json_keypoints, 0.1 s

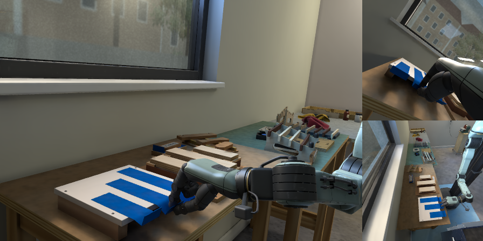R 471 440 2, 58 -4 -82, 80 -14 58, 0, tips 20 48 148, 22 63 150, 8 53 86, -13 49 76. Base. Camera 162 986 304, 49 -85 -18, -86 -51 8
{"arm": {"points": [402.0, 444.2, 100.3, 463.2, 441.1, -3.3, 479.3, 438.2, 8.2], "thumb": [19.5, 48.2, 147.9], "index": [22.3, 62.9, 149.9], "middle": [7.8, 52.9, 85.7], "ring": [-13.3, 48.7, 76.2]}, "base": [0.0, 0.0, 0.000]}

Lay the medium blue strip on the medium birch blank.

{"arm": {"points": [403.8, 444.7, 108.9, 465.5, 440.8, 5.6, 481.4, 437.0, 17.1], "thumb": [20.5, 59.3, 144.0], "index": [24.3, 50.9, 145.9], "middle": [7.8, 52.9, 82.5], "ring": [-13.3, 48.7, 74.0]}}
